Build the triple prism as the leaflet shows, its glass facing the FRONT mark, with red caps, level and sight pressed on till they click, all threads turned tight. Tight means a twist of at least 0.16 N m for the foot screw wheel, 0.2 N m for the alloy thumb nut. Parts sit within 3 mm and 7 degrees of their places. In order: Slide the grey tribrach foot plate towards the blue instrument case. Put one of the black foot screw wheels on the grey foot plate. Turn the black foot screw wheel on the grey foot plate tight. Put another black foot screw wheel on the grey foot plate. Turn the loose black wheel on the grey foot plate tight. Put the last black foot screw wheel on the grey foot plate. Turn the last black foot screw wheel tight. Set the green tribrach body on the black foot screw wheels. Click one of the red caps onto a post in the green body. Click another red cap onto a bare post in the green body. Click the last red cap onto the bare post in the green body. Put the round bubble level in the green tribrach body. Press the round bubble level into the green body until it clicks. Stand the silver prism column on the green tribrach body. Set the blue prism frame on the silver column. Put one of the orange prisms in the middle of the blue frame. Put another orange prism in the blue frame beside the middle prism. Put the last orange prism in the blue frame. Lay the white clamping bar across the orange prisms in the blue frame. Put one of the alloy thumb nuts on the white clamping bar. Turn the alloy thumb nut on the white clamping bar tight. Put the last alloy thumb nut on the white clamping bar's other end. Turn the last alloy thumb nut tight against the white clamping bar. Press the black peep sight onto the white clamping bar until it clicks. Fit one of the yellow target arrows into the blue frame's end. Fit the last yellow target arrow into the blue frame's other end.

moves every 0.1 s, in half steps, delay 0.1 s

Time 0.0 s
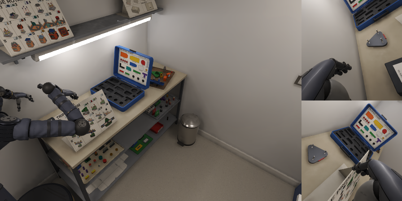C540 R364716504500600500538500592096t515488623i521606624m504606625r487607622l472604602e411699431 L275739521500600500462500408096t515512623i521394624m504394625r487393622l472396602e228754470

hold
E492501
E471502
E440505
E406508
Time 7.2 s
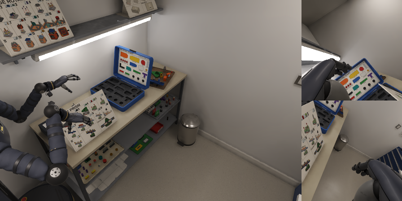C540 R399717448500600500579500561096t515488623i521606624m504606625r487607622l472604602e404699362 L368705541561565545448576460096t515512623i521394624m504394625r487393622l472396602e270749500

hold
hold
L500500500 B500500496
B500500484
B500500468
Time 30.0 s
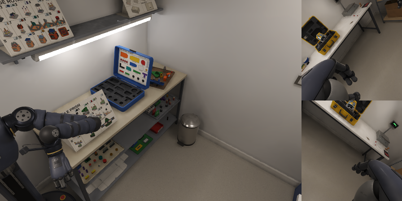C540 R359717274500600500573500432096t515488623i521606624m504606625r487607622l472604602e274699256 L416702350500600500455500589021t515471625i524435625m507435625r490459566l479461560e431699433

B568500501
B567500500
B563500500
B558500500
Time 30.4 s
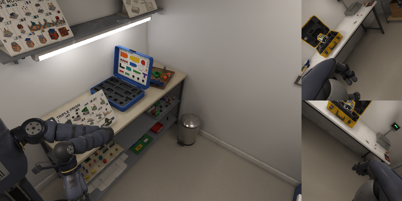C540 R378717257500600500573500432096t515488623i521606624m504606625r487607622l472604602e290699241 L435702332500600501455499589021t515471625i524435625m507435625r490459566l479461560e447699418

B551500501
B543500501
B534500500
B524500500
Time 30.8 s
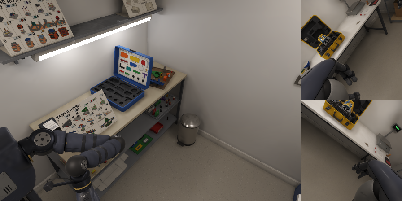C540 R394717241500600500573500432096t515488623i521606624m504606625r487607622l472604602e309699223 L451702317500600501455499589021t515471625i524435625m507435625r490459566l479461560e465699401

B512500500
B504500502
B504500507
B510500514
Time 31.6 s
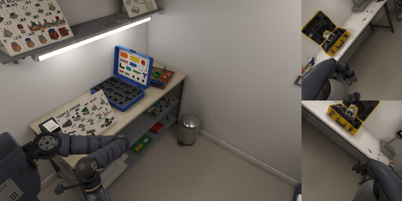C540 R411717239500600500578500438096t515488623i521606624m504606625r487607622l472604602e325699216 L462701319500600501448500586021t515471625i524435625m507435625r490459566l479461560e469699402

B536502547
R500500502 L498500504 B540502554
B544502558
B548503563
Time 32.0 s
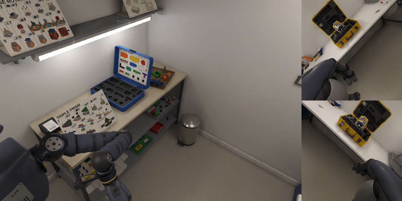C540 R443717242500600500587500452096t515488623i521606624m504606625r487607622l472604602e366699203 L480701329500600500435500576021t515471625i524435625m507435625r490459566l479461560e474698414

R504500500 B552503569
B555504573
B558504576
R501500504 B560504579
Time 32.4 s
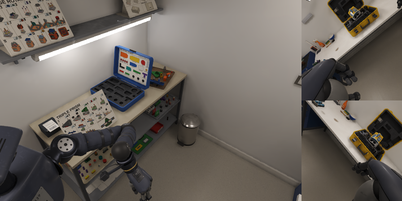C540 R484717253500600500596500472096t515488623i521606624m504606625r487607622l472604602e417699199 L500702346500600501420500560021t515471625i524435625m507435625r490459566l479461560e476698427

B562505580
L501500503 B563505584
B564505584
B564505584
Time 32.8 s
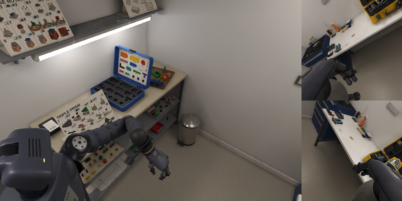C540 R526717276500600500600500496096t515488623i521606624m504606625r487607622l472604602e475699207 L519702370500600500407499538021t515471625i524435625m507435625r490459566l479461560e475698443

B564505585
B564505584
B563505583
B562505581
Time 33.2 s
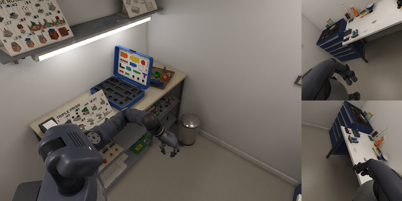C540 R562717309500600500598500522096t515488623i521606624m504606625r487607622l472604602e529699230 L532702399500600500401499513021t515471625i524435625m507435625r490459566l479461560e471698459

B560505578
B558505575
B555505571
B551504567
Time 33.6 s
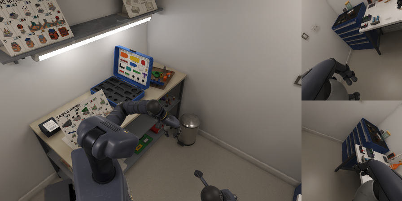C540 R587717348500600500590500544096t515488623i521606624m504606625r487607622l472604602e573699262 L536702428499600500401499490021t515471625i524435625m507435625r490459566l479461560e463698471

B548504561
B545503557
B541503552
R499498498 L499500498 B536503546
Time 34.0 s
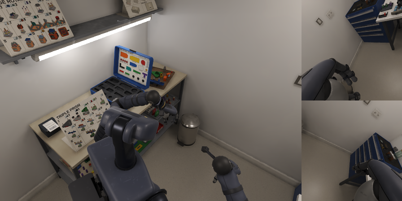C540 R599717380500600500581500559096t515488623i521606624m504606625r487607622l472604602e601699294 L535702450499600500404499472021t515471625i524435625m507435625r490459566l479461560e455698480

B531502540
R497498497 L497498497 B526502531
B521502525
R498498494 B516501518
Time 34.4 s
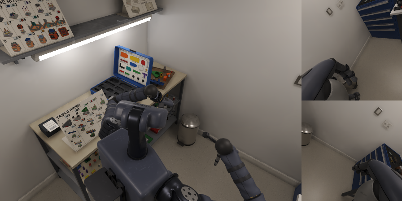C540 R603717400500600500574500567096t515488623i521606624m504606625r487607622l472604602e613699311 L532702463500600500407499463021t515471625i524435625m507435625r490459566l479461560e451698483

L501498496 B511501511
B505501506
R499500496 B503501503
B508501502
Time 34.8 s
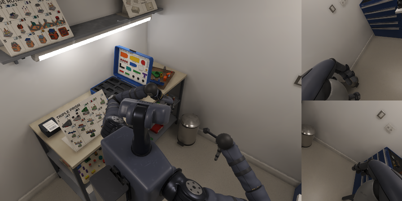C540 R605717405500600500572500569096t515488623i521606624m504606625r487607622l472604602e618699320 L532702466499600500408499460021t515471625i524435625m507435625r490459566l479461560e450699485

B517501502
B525501498
B533501493
B541500491
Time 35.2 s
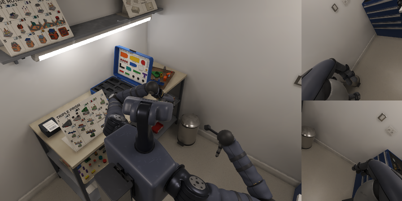C540 R610717414500600500571500571096t515488623i521606624m504606625r487607622l472604602e626699329 L537701474500600500409500458021t515471625i524435625m507435625r490459566l479461560e454698492

B548500490
B554499490
B559499491
B564499492
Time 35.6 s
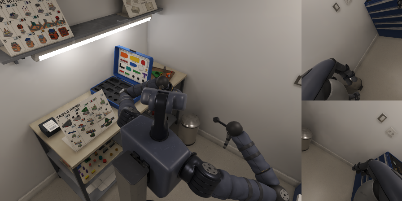C540 R627717429500600500571500570096t515488623i521606624m504606625r487607622l472604602e642699344 L554701489500600500409500459021t515471625i524435625m507435625r490459566l479461560e472698508

B568499493
B570498493
R502500500 B571498494
B571498497
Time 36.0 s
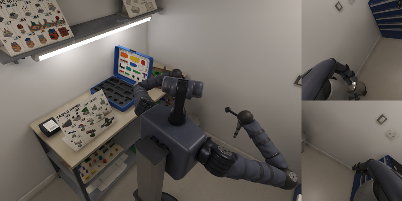C540 R649717449500600500572500569096t515488623i521606624m504606625r487607622l472604602e663699363 L577702510500600500408500460021t515471625i524435625m507435625r490459566l479461560e494698529

B570498499
B568498499
B565498500
B562499502
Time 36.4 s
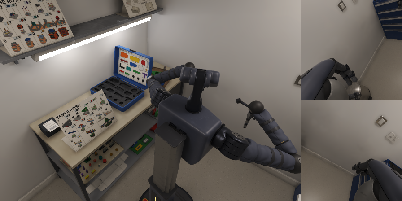C540 R671717468500600500573500569096t515488623i521606624m504606625r487607622l472604602e684699382 L599702530499600500408499461021t515471625i524435625m507435625r490459566l479461560e517698549

B557499503
B551499502
B544499501
B537499502
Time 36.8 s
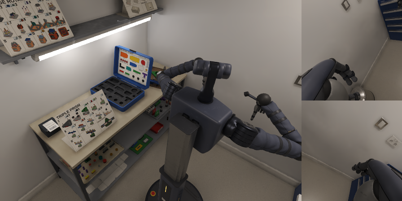C540 R686717482500600500573500569096t515488623i521606624m504606625r487607622l472604602e697699395 L614702544499600500408499461021t515471625i524435625m507435625r490459566l479461560e530698562

B529499502
B521499502
B512499502
hold
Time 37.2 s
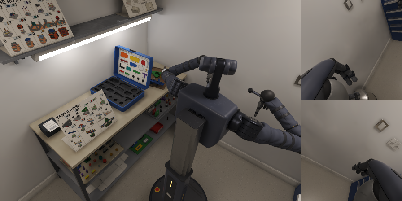C540 R694717490500600500573500569096t515488623i521606624m504606625r487607622l472604602e706699404 L622702552499600500408499461021t515471625i524435625m507435625r490459566l479461560e539698571

hold
hold
hold
hold
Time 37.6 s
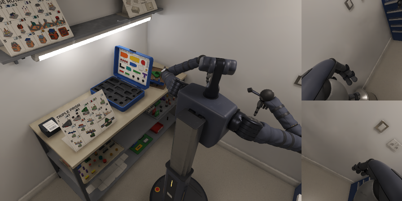C540 R693716490500600500572500569096t515488623i521606624m504606625r487607622l472604602e707699405 L621701551500600500408500460021t515471625i524435625m507435625r490459566l479461560e539698571

hold
hold
hold
B500500500
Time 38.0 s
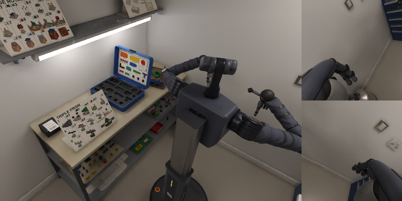C540 R694717490500600500573500569096t515488623i521606624m504606625r487607622l472604602e707699405 L622702552499600500408499460021t515471625i524435625m507435625r490459566l479461560e539698571

B501500502
B504500507
B508500515
B512500524
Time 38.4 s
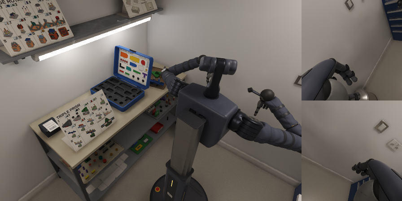C540 R694717493500600500571500570096t515488623i521606624m504606625r487607622l472604602e709699408 L621701553500600500409500459021t515471625i524435625m507435625r490459566l479461560e539698572

B515500531
R499500504 L499502504 B519501538
B523501545
L498500502 B526501551
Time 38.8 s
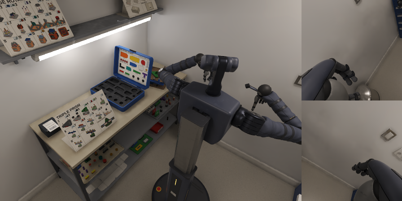C540 R694717510500600500564500577096t515488623i521606624m504606625r487607622l472604602e717699427 L615701563500600500413500450021t515471625i524435625m507435625r490459566l479461560e531698573

R501502504 B529502557
B532502563
B535503567
B537503572
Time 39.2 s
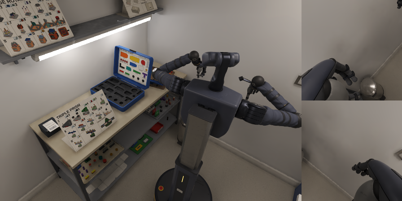C540 R689717539500600500550500586096t515488623i521606624m504606625r487607622l472604602e726699461 L603701577500600500423500436021t515471625i524435625m507435625r490459566l479461560e518698573

B539504576
L496500500 B541504578
L496500499 B543504579
R498498502 B545504581
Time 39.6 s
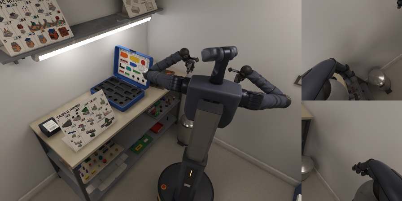C540 R675717575500600500529500596096t515488623i521606624m504606625r487607622l472604602e729699507 L582701593500600500439500420021t515471625i524435625m507435625r490459566l479461560e500698569

B546505583
R497500501 B547505585
B547505583
B547505583
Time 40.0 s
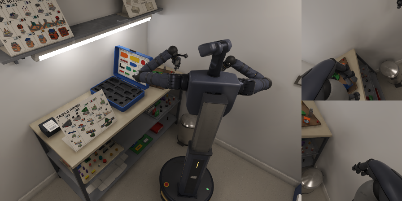C540 R650717611500600500504500600096t515488623i521606624m504606625r487607622l472604602e719699559 L556702604500600500462499408021t515471625i524435625m507435625r490459566l479461560e483698561

B547505583
B546504582
B546504580
B545504580
